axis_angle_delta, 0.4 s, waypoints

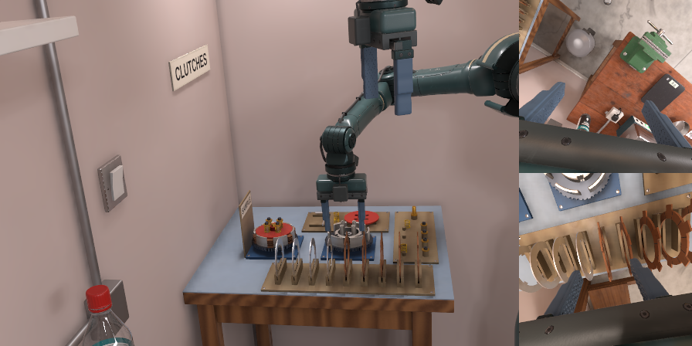R 445 -270 137, -1 -1 -100, -92 39 1, 68. L 517 213 537, 0 0 -100, 0 100 0, 110. Base. Camera 823 1022 724, -14 -94 -31, -98 18 -9

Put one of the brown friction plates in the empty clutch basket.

right position: 0.0 0.0 -0.5; rotation: 0.22 -0.31 0.93 0.7; gripper: 2.2
left position: 0.0 0.0 0.0
base: 0.0 0.0 0.0
